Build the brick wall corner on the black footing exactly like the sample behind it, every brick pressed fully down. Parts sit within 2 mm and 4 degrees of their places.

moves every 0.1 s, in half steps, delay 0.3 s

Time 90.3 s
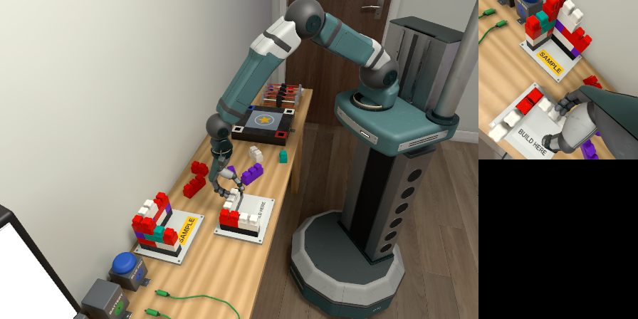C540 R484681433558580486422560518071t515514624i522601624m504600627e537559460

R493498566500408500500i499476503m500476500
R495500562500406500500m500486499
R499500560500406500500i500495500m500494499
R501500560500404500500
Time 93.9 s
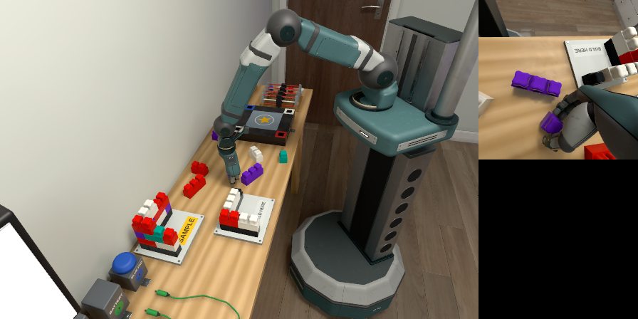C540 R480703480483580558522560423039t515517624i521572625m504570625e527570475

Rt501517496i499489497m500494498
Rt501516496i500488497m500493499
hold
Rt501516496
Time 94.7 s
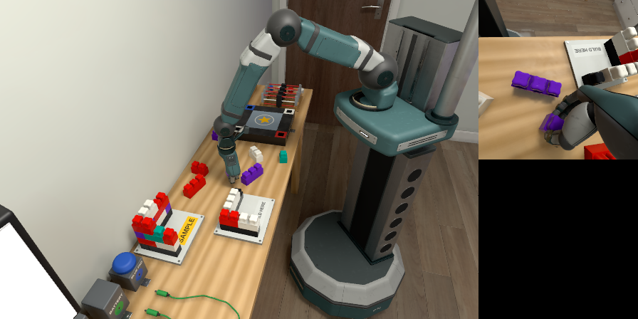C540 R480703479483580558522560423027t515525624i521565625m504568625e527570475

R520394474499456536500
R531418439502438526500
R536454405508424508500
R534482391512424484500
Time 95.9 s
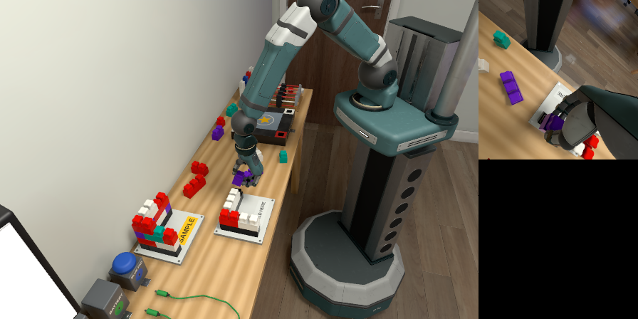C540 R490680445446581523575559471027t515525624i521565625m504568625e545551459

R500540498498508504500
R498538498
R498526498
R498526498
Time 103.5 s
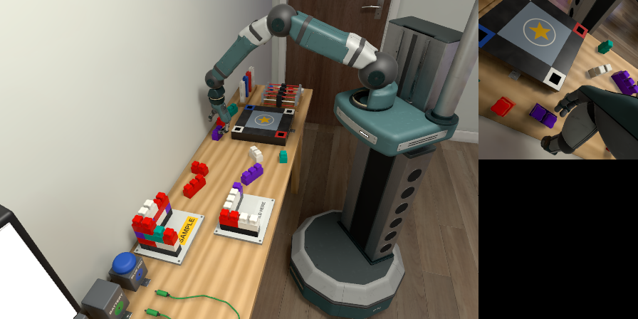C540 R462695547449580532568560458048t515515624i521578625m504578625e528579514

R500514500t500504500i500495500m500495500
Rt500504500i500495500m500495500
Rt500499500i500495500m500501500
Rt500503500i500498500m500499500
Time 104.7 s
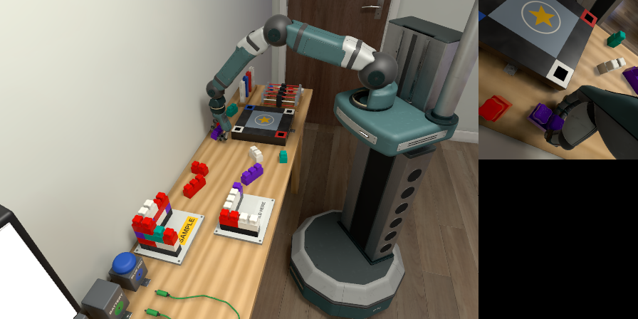C540 R462703547449580532568560458027t516525624i521567625m504568625e527583514

R500468498500508500500
R500434490500518502500
R501406468502534504500
R503398442502552506500
R506416412500564510500
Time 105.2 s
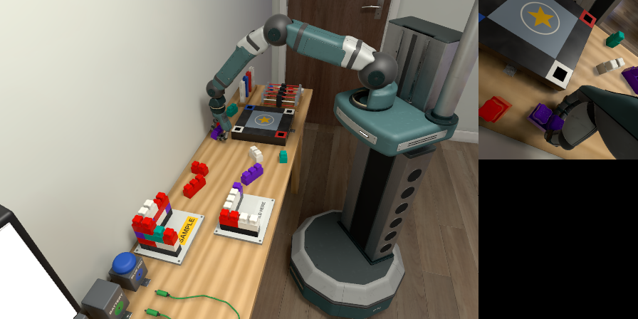C540 R461699546450580534566560455027t515525624i521566625m504567625e528578513

R508442392498570514500
R508466382496574516500
R508482382492576516500
R508494386488578514500
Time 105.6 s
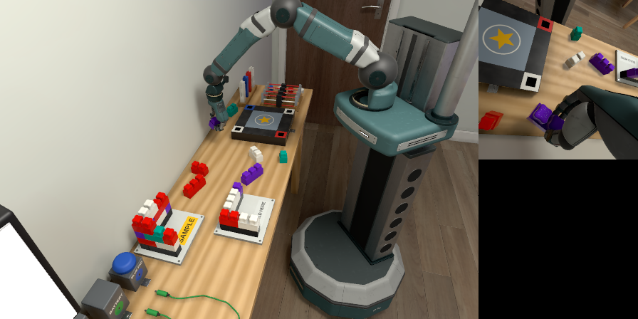C540 R463680533462577552540564434027t516525624i521566625m504567625e533562502

R506498390486580512500
R506500394482582510500
R504500396482582506500
R504500398480582502500
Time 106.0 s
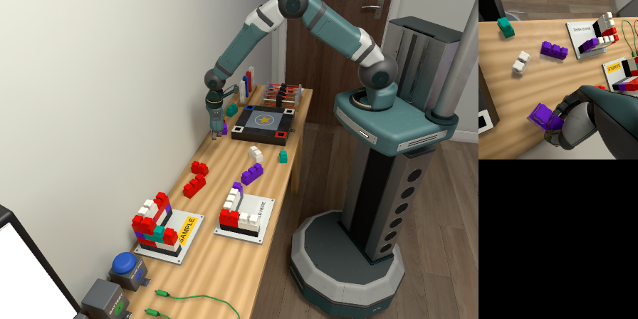C540 R466676512483577562497562422027t516525624i521566625m504567625e535557493

R504500400480584498500
R506500398482584494500
R506500398482584490500
R506500396486584488500
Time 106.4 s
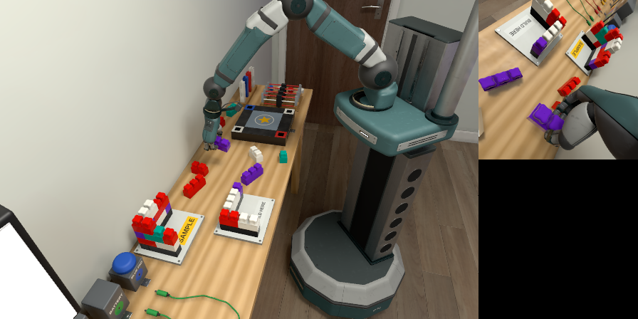C540 R468676487518585549443550434027t516525624i521566625m504567625e536555482

R508500394488584486500
R510502388492580484500
R512502382494576486500
R516504378498568488500
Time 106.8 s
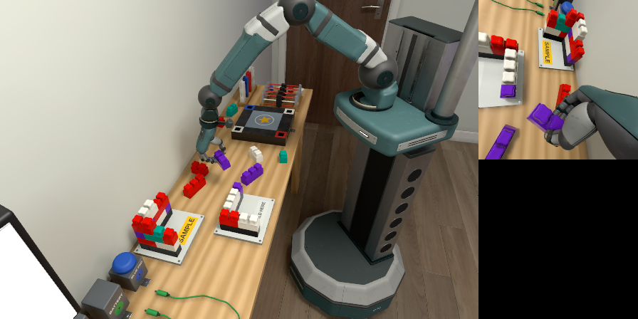C540 R471676464546587518418550473027t516525624i521566625m504567625e534558474

R516504382500556490500
R512508402500540494500
R509510428500524498500
R505508462500512500500
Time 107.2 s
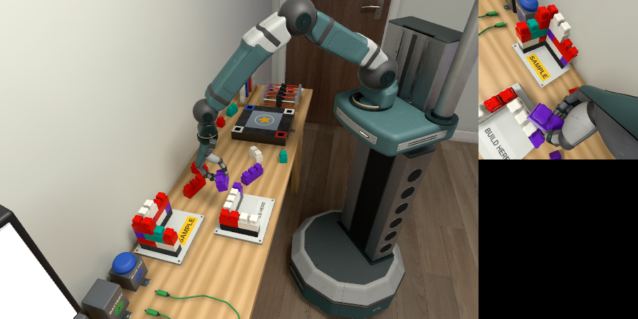C540 R474677438557582488420558515027t516525624i521566625m504567625e534562462

hold
hold
hold
hold
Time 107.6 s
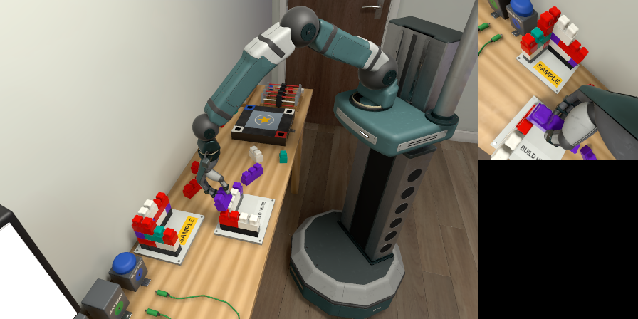C540 R476679425556580479424559527027t516525624i521566625m504567625e534564457

R500508500498500502500
R500518500498500504500
R500526498
R502528498
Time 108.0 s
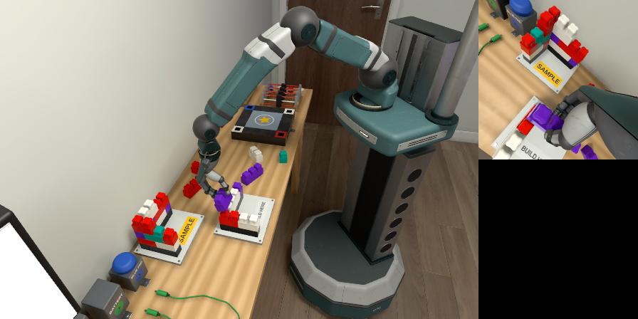C540 R475679425555581479424559527027t516525624i521566625m504567625e534564457

R502518500
R502510502
hold
hold
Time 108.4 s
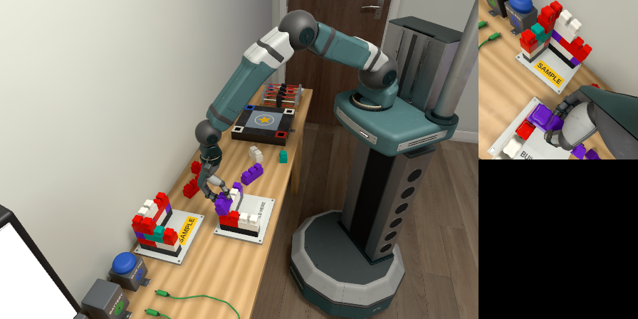C540 R475683425554581478423558527027t515524624i521565625m504566625e533566456

R502504500t500514497i500493498m501497499
R502500500t500505499i500498499m500499499
Rt500499500i500501500m500501500
R502496496t500497500i500503500m500503500
R496476482502494496500t500495500i500505500m500505500
R493458468502490494500t500494500i500509500m500508500
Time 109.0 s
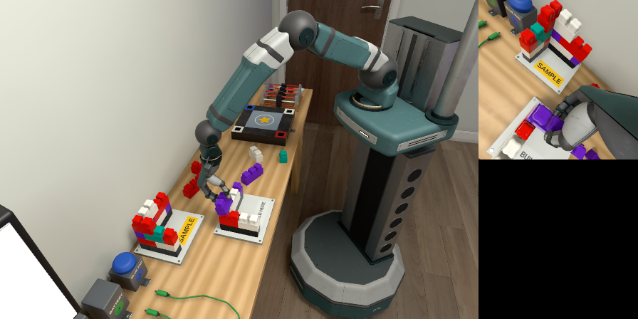C540 R475683425554581478423558527028t515523624i521565625m504567624e533566456

R506460472502492496500t500497500i500508500m500508500
R520472484i500507500
R518484494i500502500
R506490498m501499501
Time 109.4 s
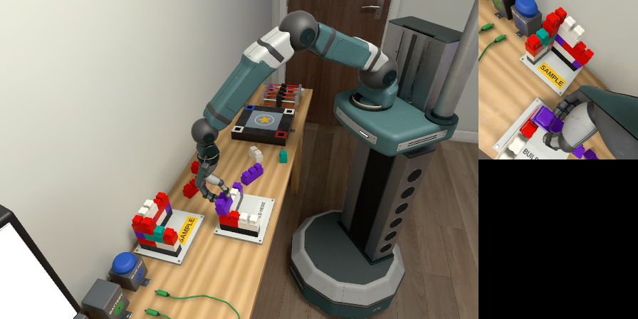C540 R475678420557580482424560524041t515518624i521573625m504574625e535565455

R498484500i500498501m500498501
R496472502m500497500
R514472498i500498500
R532486491
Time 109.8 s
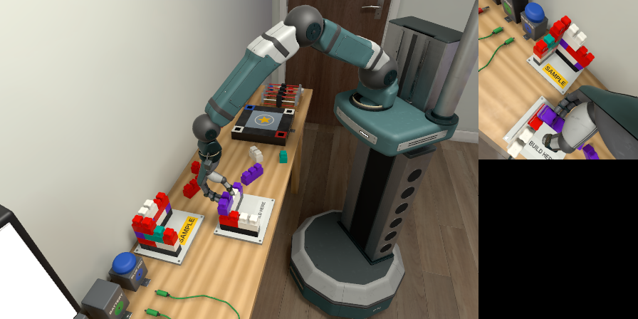C540 R478675419557580482424560524046t515518624i521578625m504578625e536563454

R526508492
R510524496
R502522500
hold
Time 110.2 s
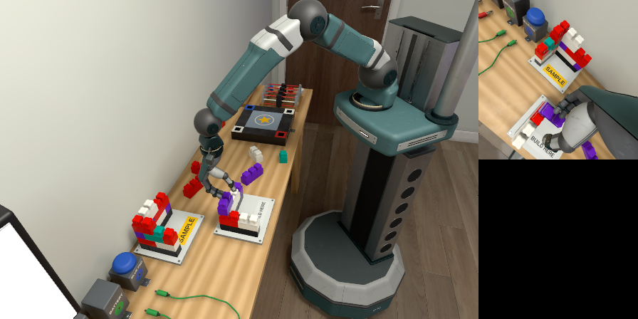C540 R481670418557580482424560524043t515518624i521575625m504576625e539559454

Ri501505501m500505502
Ri501506501m500506502
R500510500i501507502m500507503
R496520500i501507501m500508502
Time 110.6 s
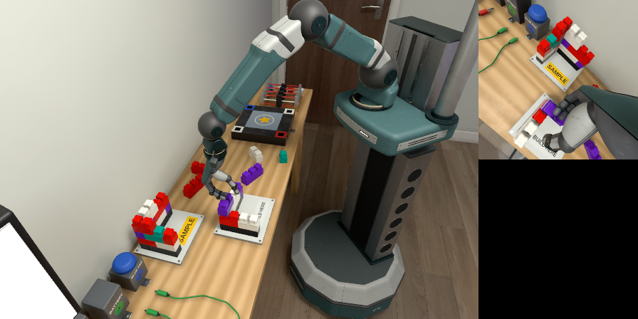C540 R481672418557580482423560524039t515518624i521571624m504571624e539560454

R494532500i501508502m500509503
R496540500i501511502m500511503
R502542500i501514502m500514504
R506538498i501518502m500518504
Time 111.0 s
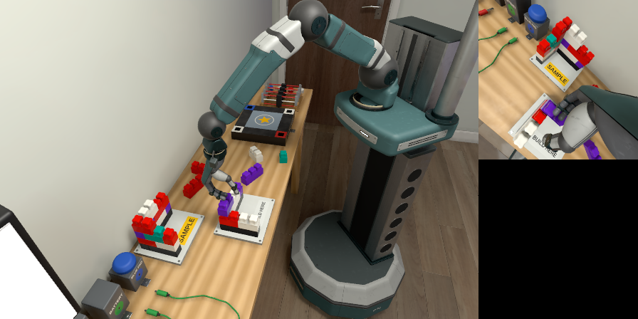C540 R481673418557580482423560524038t515518624i521570625m504570624e538560454

Ri501522502m500522505
Ri501525503m500525506
Ri501527503m500527506
R508532498i501529502m501529506
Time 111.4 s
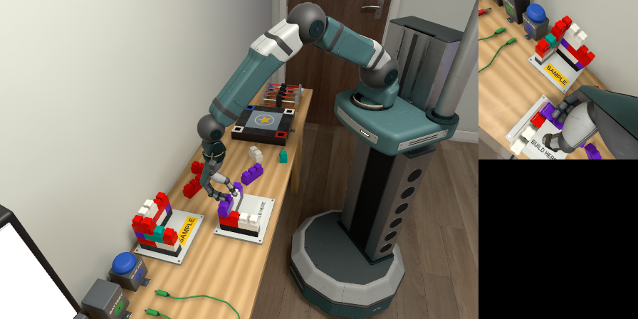C540 R480675418556581481423559523031t515518624i521564623m504564622e537562454

R510534498i501531502m501531506
R512534498i501532501m501533505
Ri500534501m501534505
Ri500533500m500534504
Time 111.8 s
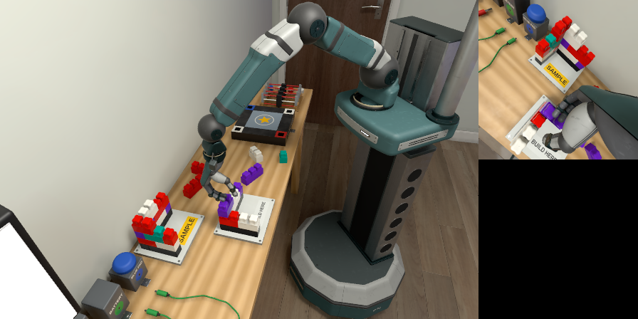C540 R480675418555581481422559523033t515518624i521566624m504566622e537562454

Ri501529499m500530503
Rm500529502
R502526502t500496500i501533496m500534500
R498504508502496494500i501534496m500535500
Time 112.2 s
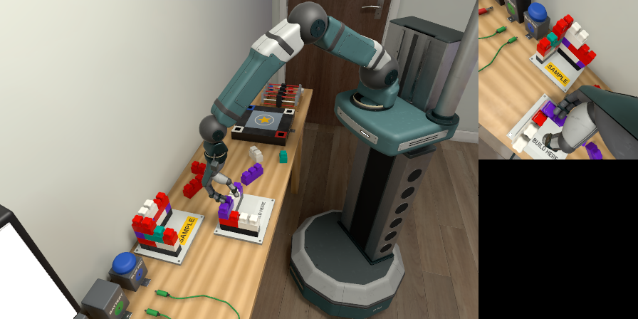C540 R481675418556581481422559523042t515518624i521574625m505575625e538561454

R490480516502488496500i501534495m499535499
R469482539502462496500
R451484559502436498500i500488502m499496500
R451490563500420500500i499475504m500476501
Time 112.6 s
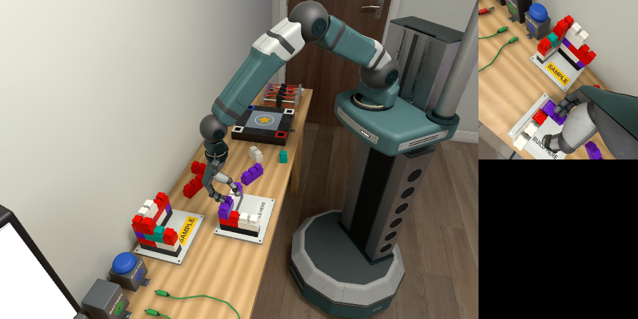C540 R481673419557581483422559522063t515515624i521595625m505589627e538560455

R455498559500412500500i499475504m500474501
R459500553500406500500i500486501m500482499
R465500549500406502500i500494500
R469500547500404502500
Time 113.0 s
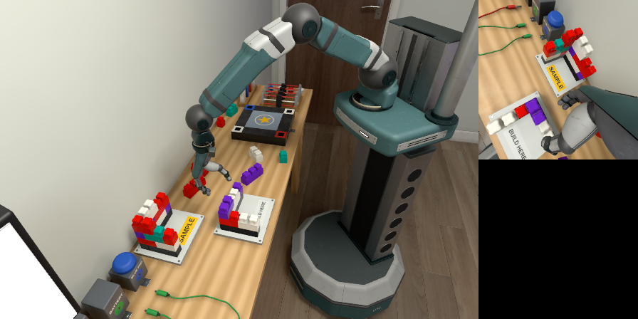C540 R472671432559580512421560484063t515514624i521590625m504593627e533565459

R469500547500404500500
R469502549502404500500
R471502551500404500500
R473502550500406500500
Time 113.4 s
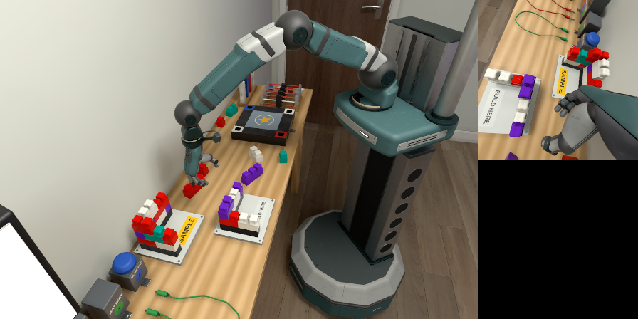C540 R465671442541580543444559442052t515514624i521581625m504581625e531568461

R471506553500406500500
R471518555500408500500
R471530555500408500500
R477550546500412498500
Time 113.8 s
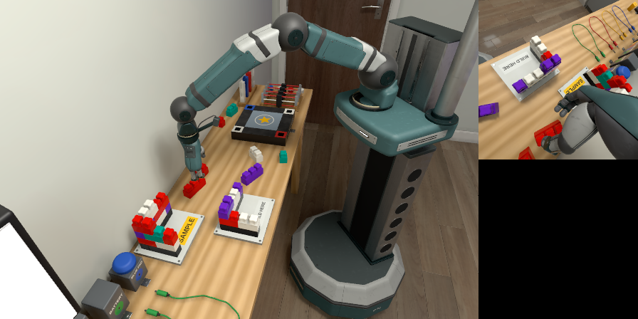C540 R457671453503580560495560420052t515514624i521580625m504581625e529569465

R485566534500418498500
R492568520500434500500
R498556510500454502500
R500532504500476500500
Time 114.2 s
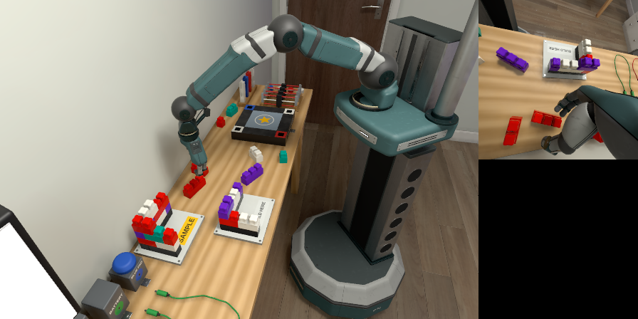C540 R449679465462580547550560438052t515514624i521580625m504581625e525574470

R500510502500492500500
hold
hold
R502524500
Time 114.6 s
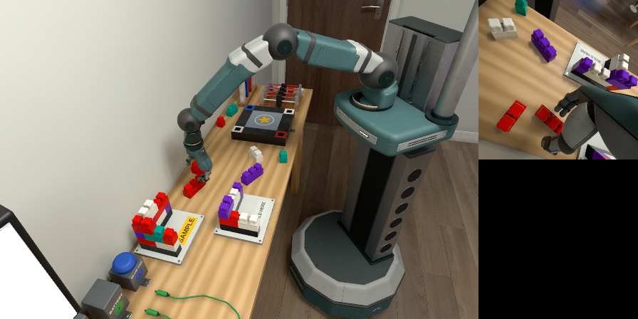C540 R448689466450580534566560455052t515514624i521580625m504581625e524578470

R502548500500502500500t500505501i500495500m500495500
R500558500
R500552500i500495500m500495500
R502540500t500504500i500495500m500495500
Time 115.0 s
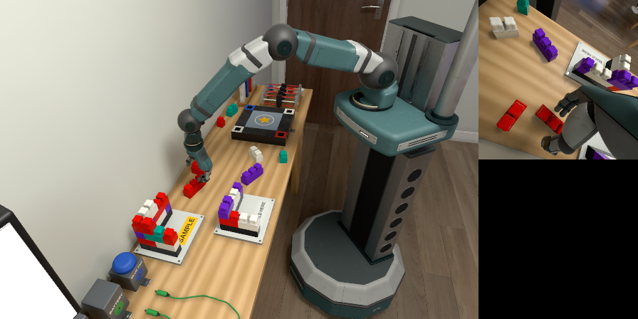C540 R448690466450580534566560455052t515514624i521580625m504581625e523579470

R500528500t500505500i500495500m500495500
R500514500i500495500m500495500
R500504500t500505500i500495500m500495500
Rt500501500i500499500m500499500
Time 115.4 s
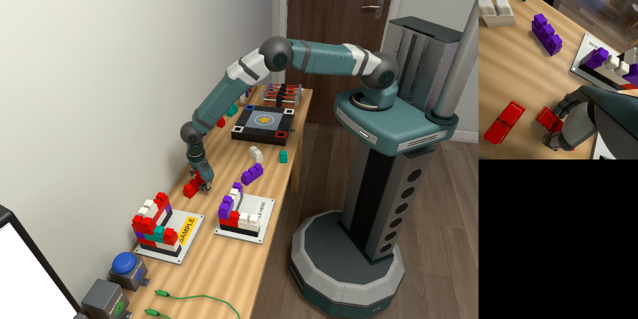C540 R448702466451580534566560454040t515519625i521574625m504574625e521587470

Rt500508498i500496499m500498499
Rt501516496i500492498m500496498
Rt502521494i499488497m500494498
Rt501516495
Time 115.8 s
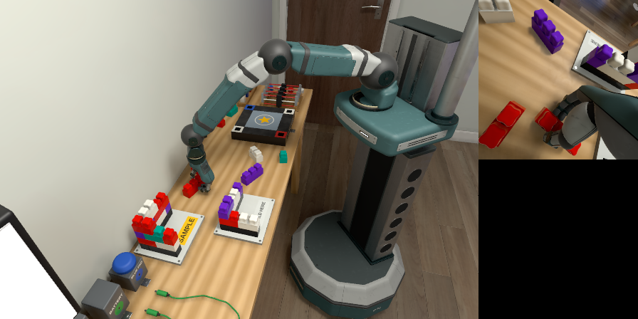C540 R448703466450580534566560454034t515521625i521570626m504570626e520588470

Rt501515496i499488497m500493498
Ri500487497
hold
Rt502515496
